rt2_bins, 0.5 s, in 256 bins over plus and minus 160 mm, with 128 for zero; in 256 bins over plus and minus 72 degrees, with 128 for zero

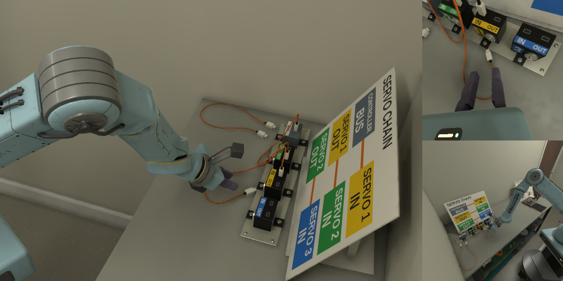R 600 -243 60, 65 -29 -70, -41 -91 0, 25. Camera 96 -732 855, 49 54 -69, 74 -68 -1

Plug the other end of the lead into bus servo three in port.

0 156 116 102 129 128 135 167
